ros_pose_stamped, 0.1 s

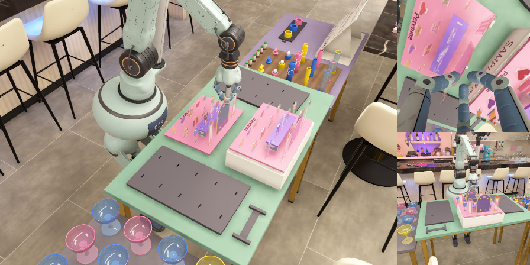R 342 27 171, -1 -1 -100, 100 -1 -1, 16, tips 0 -16 147, 14 8 147, -14 8 146. Base. Camera 779 -956 1019, -35 63 -69, 87 50 1
pose: {position: {x: 0.3417, y: 0.0274, z: 0.1709}, orientation: {x: -0.711, y: -0.703, z: 0.005, w: 0.000}}
gripper: {position: 0.0156}
thumb: {thumb_x: 0.0000, thumb_y: -0.0158, thumb_z: 0.1467}
index: {index_x: 0.0137, index_y: 0.0079, index_z: 0.1465}
middle: {middle_x: -0.0136, middle_y: 0.0080, middle_z: 0.1461}
base: {forward: 0.0000, left: 0.0000, turn_left: 0.000}

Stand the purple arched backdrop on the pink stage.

pose: {position: {x: 0.3422, y: 0.0274, z: 0.1773}, orientation: {x: -0.711, y: -0.703, z: 0.005, w: 0.001}}
gripper: {position: 0.0160}
thumb: {thumb_x: 0.0000, thumb_y: -0.0154, thumb_z: 0.1465}
index: {index_x: 0.0140, index_y: 0.0079, index_z: 0.1465}
middle: {middle_x: -0.0139, middle_y: 0.0081, middle_z: 0.1463}
base: {forward: -0.0001, left: 0.0000, turn_left: 0.000}
